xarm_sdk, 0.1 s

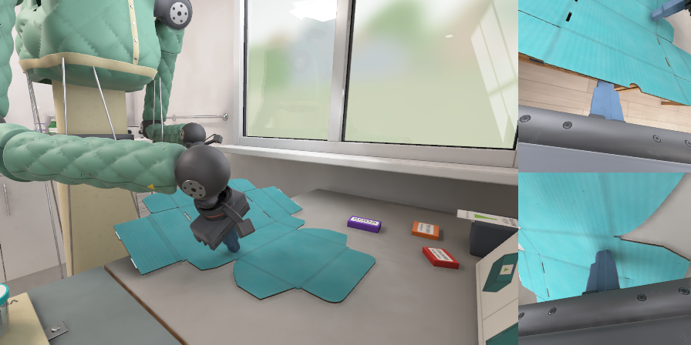R 693 -3 757, -18 50 -85, 1 -86 -51, 0. L 443 135 826, 66 -17 -73, 1 -97 24, 0. Base. Camera 1059 -353 1004, -64 75 -17, 76 65 2
right.set_servo_cartesian([693.4, -3.4, 757.1, -149.1, 8.4, 5.9])
right.set_gripper_position(0)
left.set_servo_cartesian([442.9, 134.6, 826.0, 162.0, -39.7, 12.1])
left.set_gripper_position(0)
base.move(0.0, 0.0, 0.0)

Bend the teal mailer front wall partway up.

right.set_servo_cartesian([700.8, -4.5, 783.4, -149.8, 8.8, 4.3])
right.set_gripper_position(2)
left.set_servo_cartesian([427.8, 134.7, 786.5, 161.2, -40.9, 13.1])
left.set_gripper_position(2)
base.move(-0.1, 0.0, 0.0)
